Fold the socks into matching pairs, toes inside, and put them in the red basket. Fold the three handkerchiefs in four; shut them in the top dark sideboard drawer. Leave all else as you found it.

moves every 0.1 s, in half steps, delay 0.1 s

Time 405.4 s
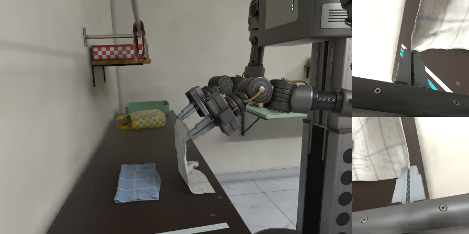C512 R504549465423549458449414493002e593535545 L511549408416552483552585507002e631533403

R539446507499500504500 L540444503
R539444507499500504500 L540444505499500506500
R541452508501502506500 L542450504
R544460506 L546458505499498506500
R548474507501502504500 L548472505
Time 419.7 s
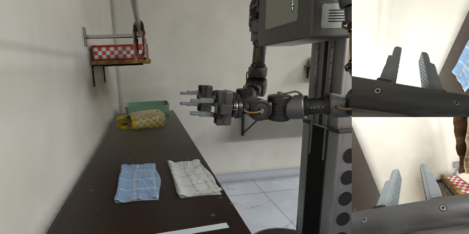C512 R504536502405489472510401502032e605535572 L511536446401490493490599498030e637535423

R459442544491510539500 L460444546493506539500
R459442542491510539500 L458444546493504537500
R460444540491510537500 L461446544493506537500
R462446540491508537500 L461446544493504537500
R462448538491508537500 L462446540493504537500
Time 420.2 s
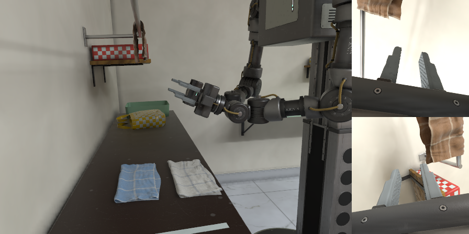C512 R493522512411457482542410507032e597535571 L501522458410457499458590494030e621536429

R463448534491508537500 L462448538494504535500
R469458526493508531500 L468458531495504530500
R479468520494506523500 L476468523496504524500
R489482510 L489482512
R497492505499502504500
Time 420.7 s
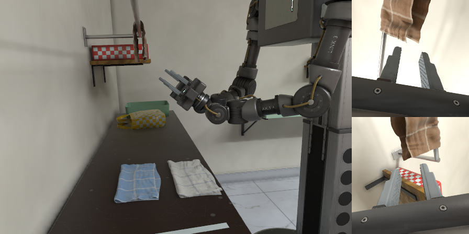C512 R485512520425435490565424509032e586534564 L492512466424435504435576492030e603534435

hold
hold
hold
hold
hold
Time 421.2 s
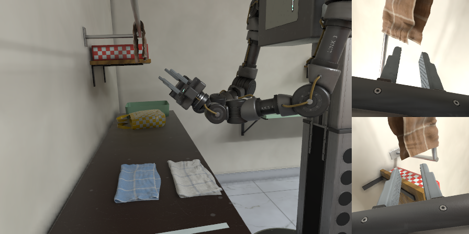C512 R485511520425434490565424508032e586534564 L493511466424435504435576492030e603534435

L500500498
hold
hold
L498500500
hold
hold
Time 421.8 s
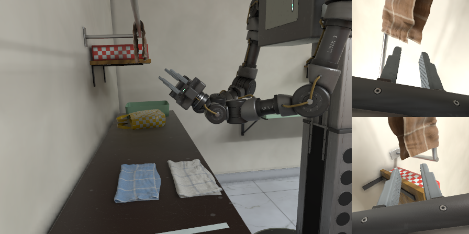C512 R486511520425435490565424508032e586534564 L492511466424436504435576492030e603534435

R496494499500500502500 L496494499500500502500
R488490497 L490488498
R479484495499500504500 L481480495499500504500
R473480494499500504500 L475474494499500504500
R471476493499500504500 L472472496499500504500
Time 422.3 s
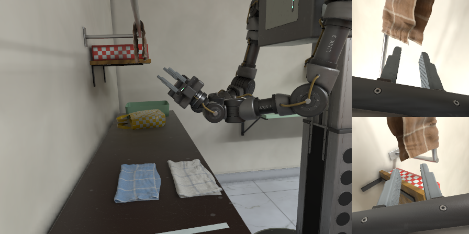C512 R483509519426433490566426509032e583534562 L490509465425434504434575491030e600533435

R473476494499500504500 L472470496499500504500
R473474494499500504500 L474470496499500506500
R473474494499500504500 L474470496
R472474496499500504500 L472472496499500504500
R472474496501500504500 L472472496499500504500
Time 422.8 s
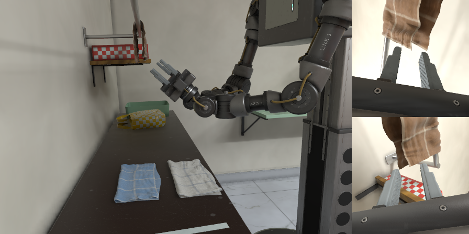C512 R476503517429430491569428509032e576532559 L483501464427431505431572491030e593531434

R472474496 L472472497
R472474496 L473472500
R472472497 L473472502
R474472496 L473472502
R478476497 L477476503
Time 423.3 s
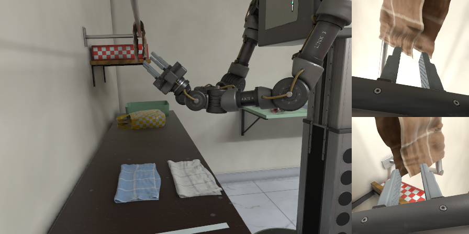C512 R469496517430429491570429509032e569529558 L476494464429430505430571491030e586528435

R484482498 L483482502
R492490500
hold
L500500500
hold
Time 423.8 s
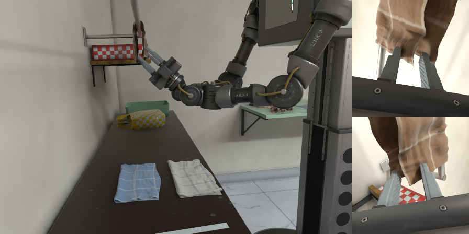C512 R466493516430429491570429509032e567529558 L473492464429430505430571491030e584527435

hold
hold
hold
hold
hold
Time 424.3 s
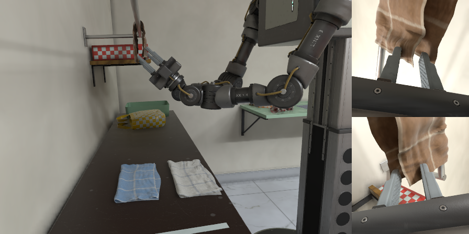C512 R466493516430429491570429509032e568529558 L473492464429430505430571491030e584527435

hold
hold
hold
hold
hold
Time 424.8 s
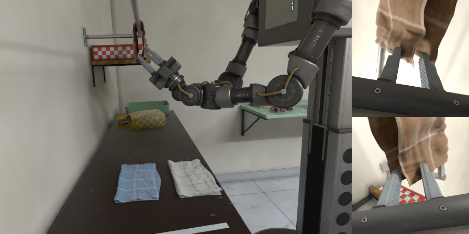C512 R466493516430429491570429509032e568529558 L473492464429430505430571491030e584527435

hold
R500500500500500500497 L502500500500500500497
hold
R500500500500500500497
L500498500500500500497
R500500500500500500497
L500500500500500500497
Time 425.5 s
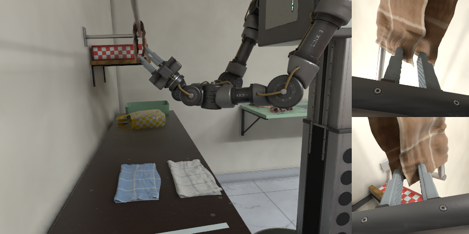C512 R466493516430429491570429509026e568529558 L473492464429430505430571491024e584527435

R500500500500500500497
L500500500500500500497
R500500498500500500497
L500500500500500500497
R500498500500500500497
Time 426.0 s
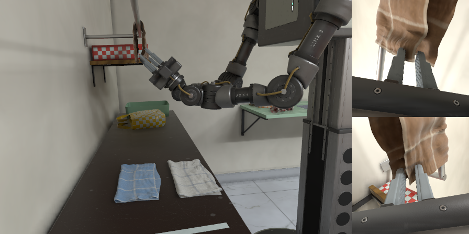C512 R466493516430429491570429509017e567529558 L473492464429430505430571490018e584527435

L500500500500500500497
R502500500500500500497
L500498500500500500497
R500500500500500500497
L500500500500500500497
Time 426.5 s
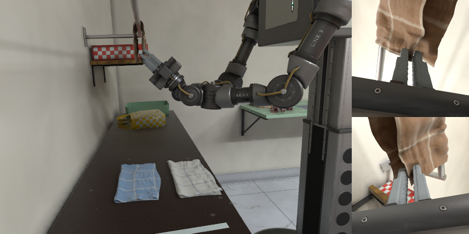C512 R466493516430429491570429509006e568529558 L473491464429430505430571491008e584527435

R500500500500500500497
L500500500
hold
hold
L502500499500500500507
R500498500500500500507
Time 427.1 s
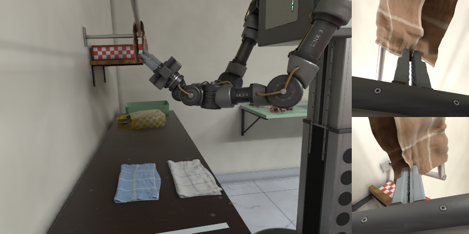C512 R466493516430429491570429509002e568529558 L473492464429430505430571490005e584527435

L500500500
L500500500500500500507
hold
L500500500
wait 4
L502498500
hold
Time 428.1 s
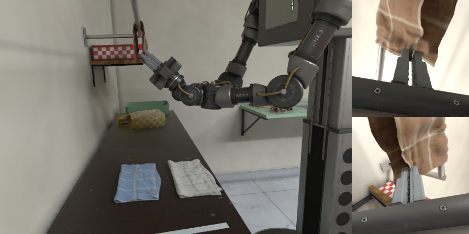C512 R466493516430429491570429509002e568529558 L473492464428430505430571490007e584527435

hold
hold
R500500500500500500504 L500500500500500500504
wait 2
L500500500500500500504
hold
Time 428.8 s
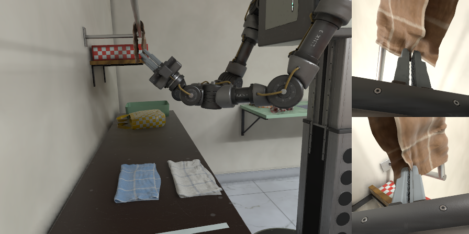C512 R466493516430429491570429509002e567529558 L473491464428430505430571491002e584527435

L500500500500500500504
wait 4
Le495498495
Le488496489
R506500499 L506500501
R516502502499500496500 L516502502501500496500
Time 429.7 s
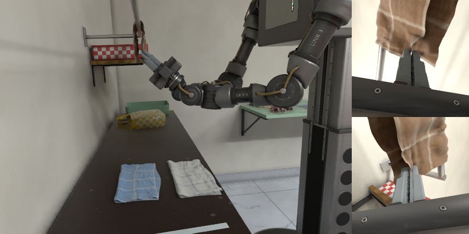C512 R466493516430429491570429509002e567529558 L473492464428430505430571490002e583527434

R530504505500500492500 L530506503502500492500
R543504508500500490500 L542508504502500490500
R552504508503500488500 L550512508503500488500
R553506509503500486500 L552514508501500486500
R553510510501500486500 L550514506501500486500
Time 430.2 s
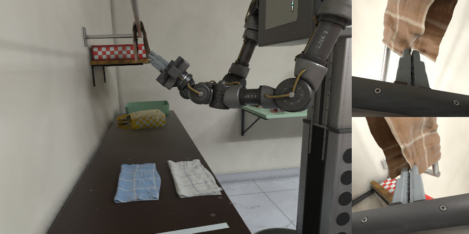C512 R475494518424436490564424508002e577531567 L482494465423436504436576492002e593531430

R551510510501500486500e542506539 L550514506501500486500
R549512510502500484500 L550516506502500484500
R549514511502500482500 L550518508502500482500
R550518514503500480500 L550518508503500480500
R550518514503500480500 L550518508503500478500
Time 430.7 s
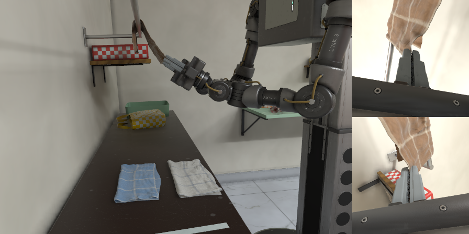C512 R486497520417446489554416507002e586533574 L493497467416446503446584493002e604534428

R548520515503500478500 L550520508503500478500
R546522515503500478500 L550520508503500480500
R545524517503500478500 L548522507503500478500
R545526517504500476500 L545526511504500474500
R545530517503500472500 L544530513504500472500
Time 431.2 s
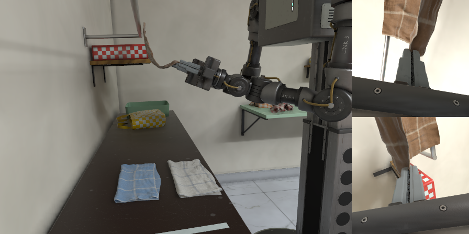C512 R499503524407464488535407505002e601532583 L506503469406465502465594495002e621536429

R545532519503500470500 L544532514505500470500
R542534520504500472500 L544534514505500470500
R541536520504500472500 L541536516503500472500
R538540521503500470500 L539540517503498472500
R536540521503500468500 L537540517503498470500
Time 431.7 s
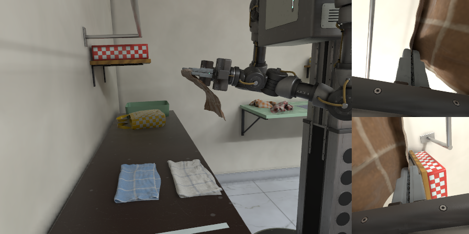C512 R510511529402488487511401502002e614530588 L517511473401489502489599498002e634535435

R536542523503500468500e531490518 L537542519505500468500
R536544523505500468500e529490515 L536544521506500466500
R534546522505500468500e528490513 L534546520504500466500
R531548524504502466500e526490510 L534548522504500466500e527486543
R527544523503502470500 L528544521503500470500e512490529
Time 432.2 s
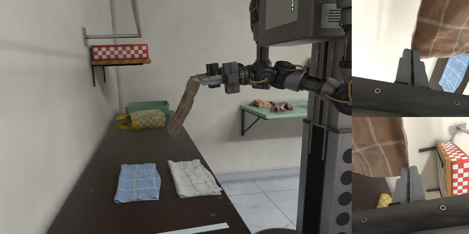C512 R519522534402516487484401498002e621528593 L526522478401516501516599502002e644533446

R521536517504500476500 L521536517504500476500e501494521
R514524511504500484500 L512524509502500484500e497498514
L505512503e498500508
R502502500 Le499500504
hold
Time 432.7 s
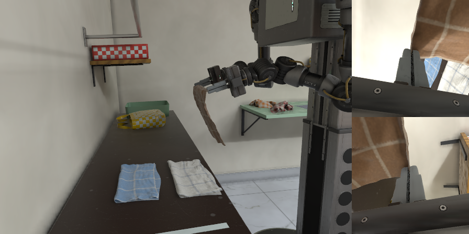C512 R523529538406531487470405496002e623527594 L530529481405531502531595504002e644532448

hold
hold
hold
hold
hold
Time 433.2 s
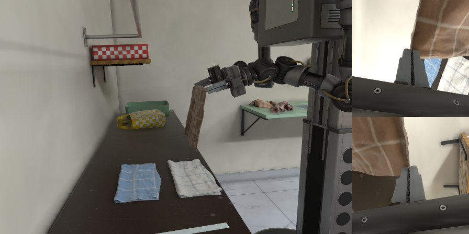C512 R523529537406531487470405496002e623527594 L530529481405531502531595504002e644532449

hold
hold
hold
hold
hold
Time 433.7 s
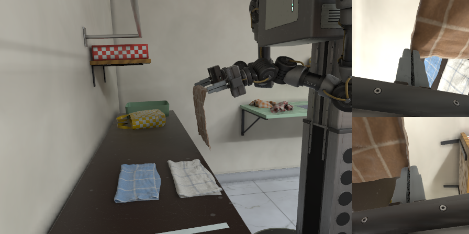C512 R523529537406531487470405496002e623527594 L530529481405530502531595504002e644532448

hold
hold
hold
hold
hold
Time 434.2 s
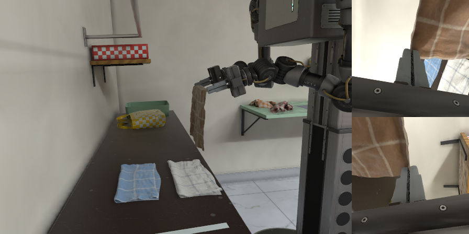C512 R523529537406531487470405496002e623527594 L530529481405530502531595504002e644532448

hold
hold
hold
hold
hold
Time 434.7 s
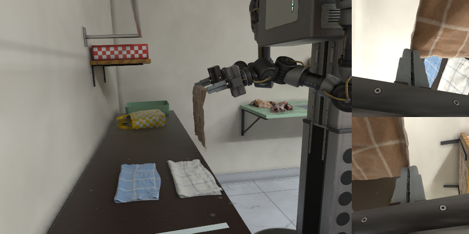C512 R523529537406531487470405496002e623527594 L530529481405530502531595504002e644532448

hold
hold
hold
hold
hold
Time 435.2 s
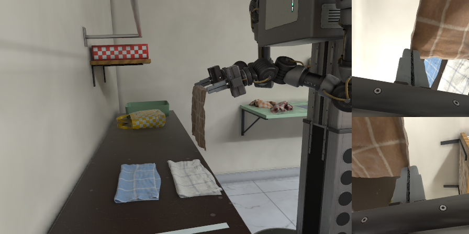C512 R523529537406531487470405496002e623527594 L530529481405530502531595504002e644532448

hold
hold
hold
hold
hold
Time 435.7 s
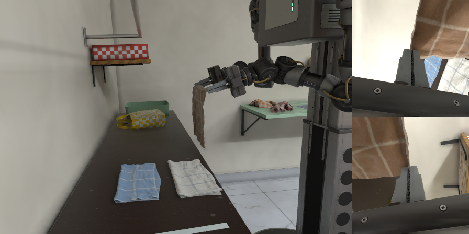C512 R523529537406531487470405496002e623527594 L530529481405530502531595504002e644532448

hold
R501508502499500496500 L504510501501498496500
R505520503500500492500 L506520501502498492500
R507534504501500488500 L510532502501500488500
R500500500500500500500 L500500500500500500500
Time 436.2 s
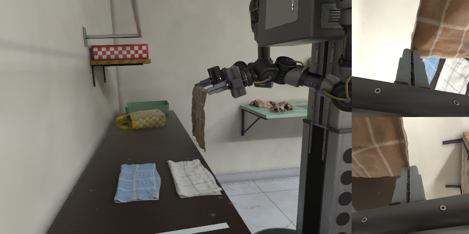C512 R523531538407534487467406496002e623526595 L531531481406533502534594505002e645532449

hold
hold
hold
hold
hold
